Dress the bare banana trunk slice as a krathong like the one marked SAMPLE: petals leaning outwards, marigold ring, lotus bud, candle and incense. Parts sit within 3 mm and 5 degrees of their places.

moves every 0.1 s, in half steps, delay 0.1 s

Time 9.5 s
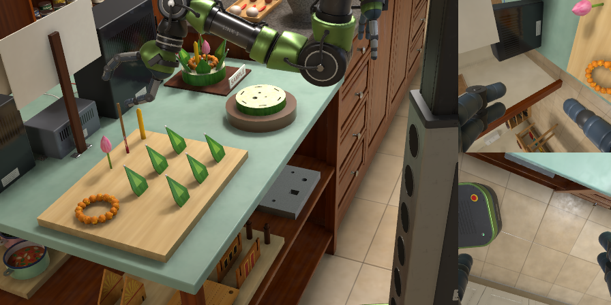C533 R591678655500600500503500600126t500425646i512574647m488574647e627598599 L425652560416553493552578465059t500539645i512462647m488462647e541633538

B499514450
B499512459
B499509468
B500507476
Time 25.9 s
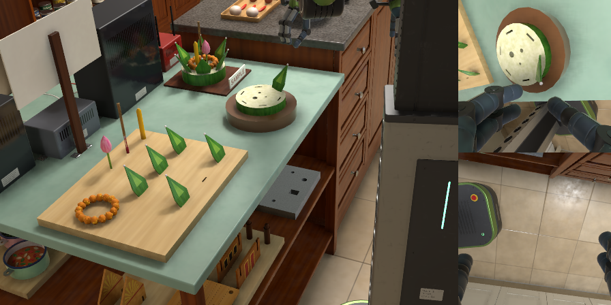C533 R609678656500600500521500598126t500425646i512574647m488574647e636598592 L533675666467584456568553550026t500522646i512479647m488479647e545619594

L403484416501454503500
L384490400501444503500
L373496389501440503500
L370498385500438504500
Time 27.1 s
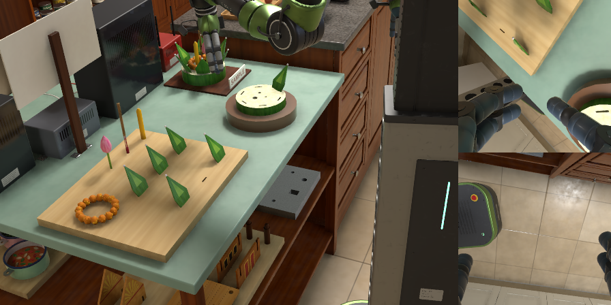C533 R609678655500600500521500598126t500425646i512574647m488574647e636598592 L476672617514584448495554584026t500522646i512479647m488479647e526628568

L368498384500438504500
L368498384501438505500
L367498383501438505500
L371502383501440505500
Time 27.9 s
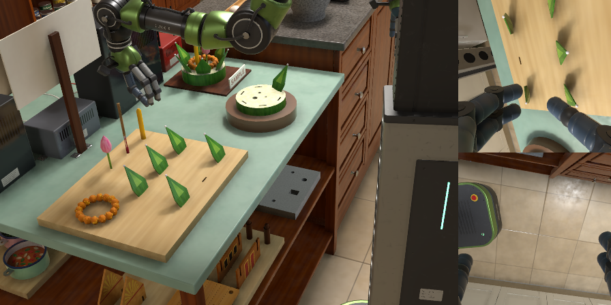C533 R609678655500600500521500598126t500425646i512574647m488574647e636598593 L434674581543585470440552561026t500522646i512479647m488479647e503620560

L477586475500476504500
L494600487500482504500
L504596493
L507576495501494503500
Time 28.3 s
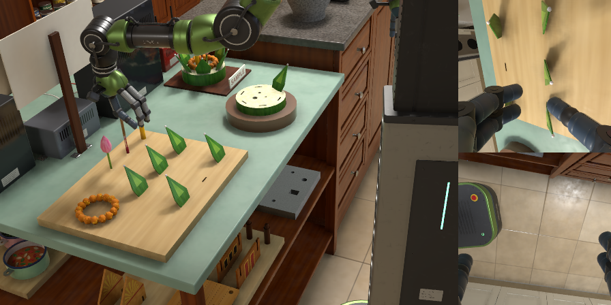C533 R609678655500600500521500598126t500425646i512574647m488574647e636598593 L428687575547585477430551550026t500522646i512479647m488479647e497617558

L506544497
L506520497
hold
L504500498
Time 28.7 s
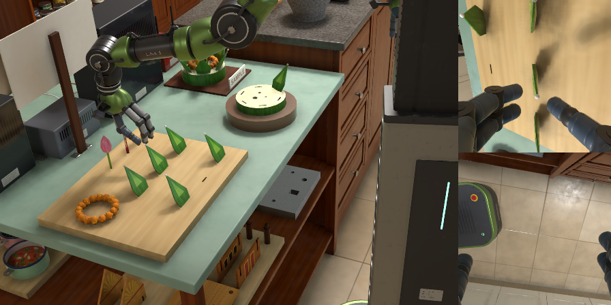C533 R609678655500600500521500598126t500425646i512574647m488574647e636598593 L428697575547586478429551548026t500522646i512479647m488479647e496617558

hold
Lt500498500i500502500m500501500
L505508496t500498499i500502499
L514524492500502500500t500494498i500505499m500504499
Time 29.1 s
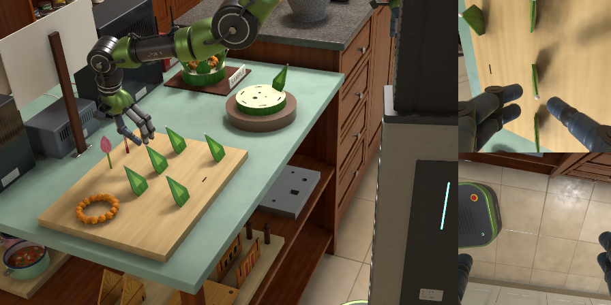C533 R609678655500600500521500598126t500425646i512574647m488574647e636598593 L428698575546586478429551548025t500521646i512480647m488479647e496617558

L525542489t500496500i500504500m500505500
L532556484500504500500t500497499i500502499m500503499
L532558484t500493498i500505498m500506498
L532554484t500499500i500502500m500501500
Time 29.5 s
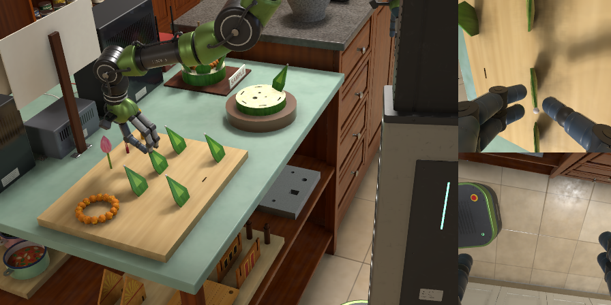C533 R609678655500600500521500598126t500425646i512574647m488574647e636598593 L432705573546586478429551549016t500516645i512484646m488483646e497618557

L523538488t500495499i500504499m500504499
L514520492t500502501i500499501m500500501
Lt500496499i500503499m500504499
Lt500503501i500498501m500498501
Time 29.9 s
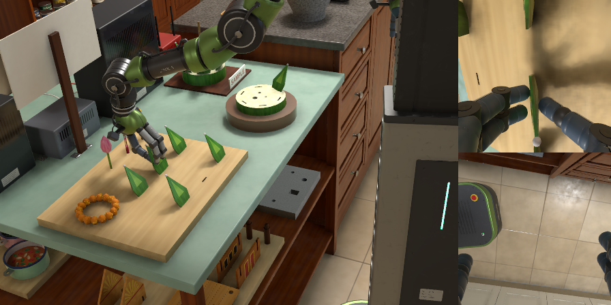C533 R609678655500600500521500598126t500425646i512574647m488574647e636598593 L435711572546586477430551550010t500513644i512486645m488486646e499619557

Lt500498501i500503501m500503501
hold
Lm500504501
Lt500496501i500499500m500505500
Lt500501501i500499500m500506500
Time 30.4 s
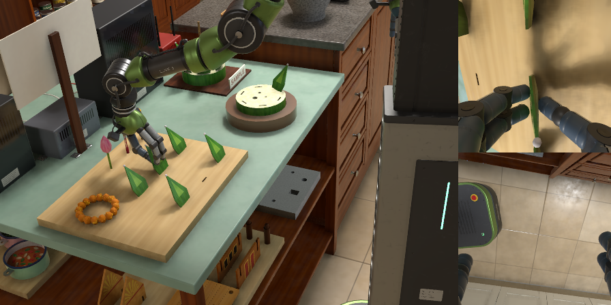C533 R609678655500600500521500598126t500425646i512574647m488574647e636598593 L435711571546586477430551550007t500512645i512487647m488489647e499619557

Lt500501500m500506500
Lt500497499i500504499m500503499
Lt500490496i500508498m500505497
Lt500486494i500511496m500509495
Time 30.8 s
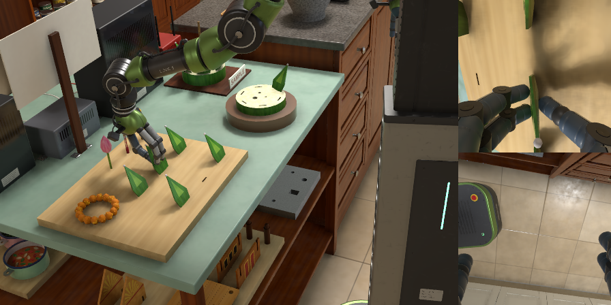C533 R609678655500600500521500598126t500425646i512574647m488574647e636598593 L435711572546586477430551550006t500512646i512487647m488491648e499619557

Lm500510495
L501494498i500511496m500511495
L501486498
L501476498
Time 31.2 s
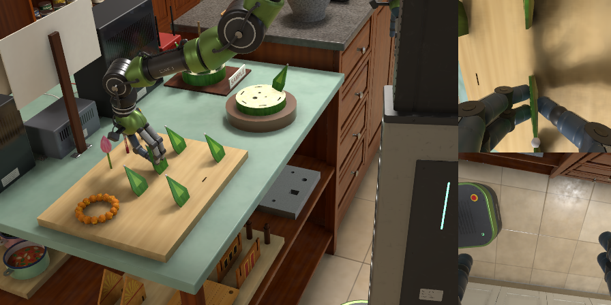C533 R609678655500600500521500598126t500425646i512574647m488574647e636598593 L435711571546586477430551550003t500510645i512488647m488491647e499619556

L501466498
L503464499
L503466499
L504474498
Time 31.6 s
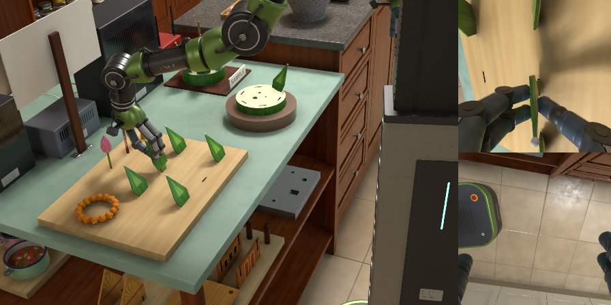C533 R609678655500600500521500598126t500425646i512574647m488574647e636598593 L435707572546586477430551550003t500510645i512489647m488492647e501620556

L502484497500500500500
hold
hold
L503496499
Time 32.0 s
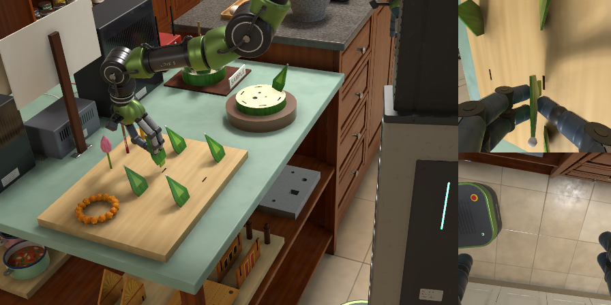C533 R609678655500600500521500598126t500425646i512574647m488574647e636598593 L435704572546586477429550550003t500510645i512489647m488492647e503621556

L509486505
L516472516500502500500
L535462543500508500500
L555458569500516500500
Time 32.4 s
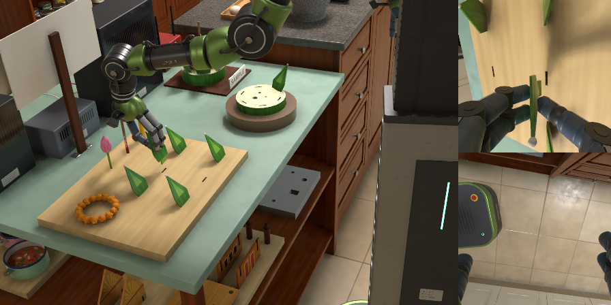C533 R609678655500600500521500598126t500425646i512574647m488574647e636598593 L437700574545586477430550551003t500510645i512489647m488492647e506623556

L577464598500528500500
L590470615500538500500
L600478627498544499500
L603484629498546499500
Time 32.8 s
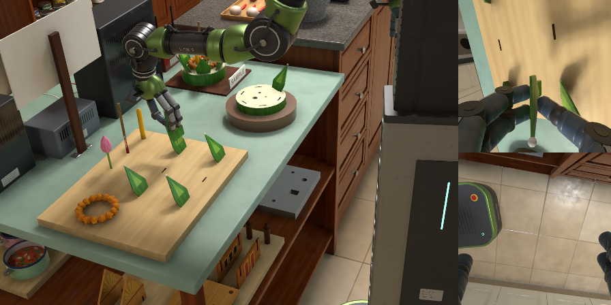C533 R609678655500600500521500598126t500425646i512574647m488574647e636598593 L449696590540586470439550561003t500510645i512489647m488492647e514626559

L603486629498548499500
L603488629501548498500
L603488629501548498500
L605488630501548498500
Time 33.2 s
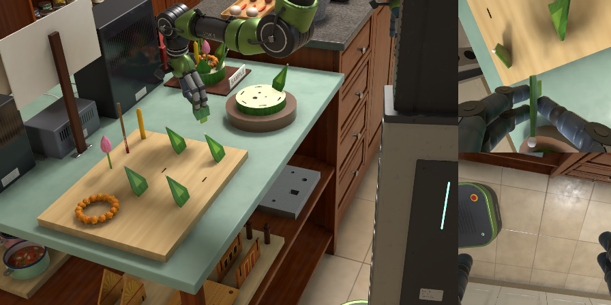C533 R609678655500600500521500598126t500425646i512574647m488574647e636598593 L466694611530586458458551575003t500510645i512489647m488492647e522627565

L603488629500548500500i500511495m500510496
L605488630500546500500
L603488629500546500500
L603488629501546498500
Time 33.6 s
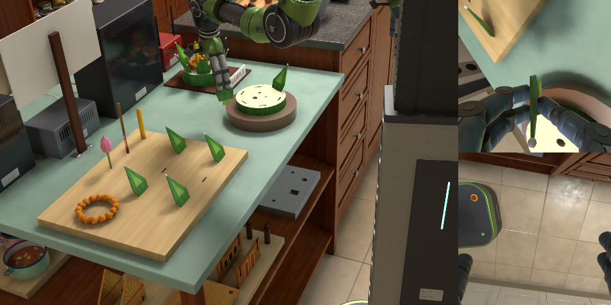C533 R609678655500600500521500598126t500425646i512574647m488574647e636598592 L483692633517585451480552583003t500510645i512489646m488491647e526626574

L601488628501546498500
L598492622501542498500
L585498605502532501500
L569506584502520501500
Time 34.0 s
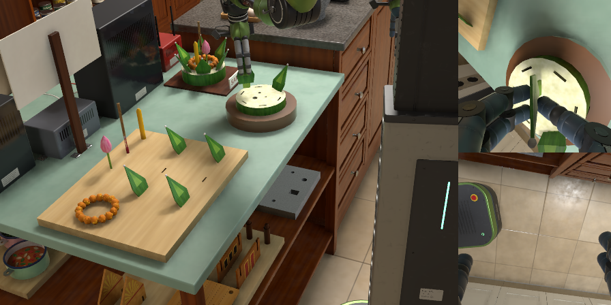C533 R609678656500600500521500598126t500425646i512574647m488574647e636598592 L501691657503585447504552585003t500510645i512489646m488491647e529619591

L547518555
L527524529
L513520510
hold
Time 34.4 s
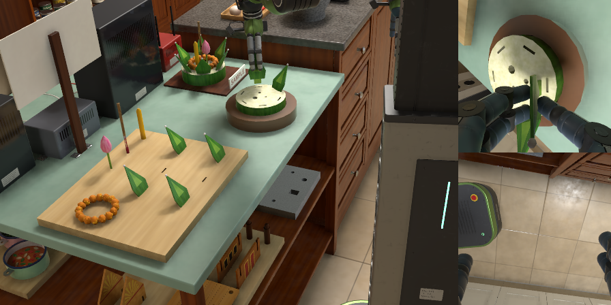C533 R609678656500600500521500598126t500425646i512574647m488574647e636599592 L506694664501585447508553585003t500510645i512489646m488491647e530615598

hold
hold
hold
L501500498
L501504498500498500500
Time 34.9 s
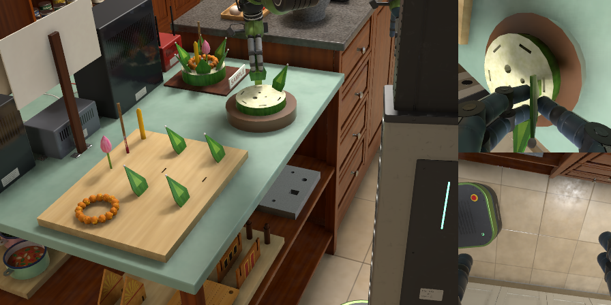C533 R609678655500600500521500598126t500425646i512574647m488574647e636599592 L507695664501585448508552585003t500510645i512489646m488491647e530614599

L501508498498496499500
L501510498
L501512498
L501512498
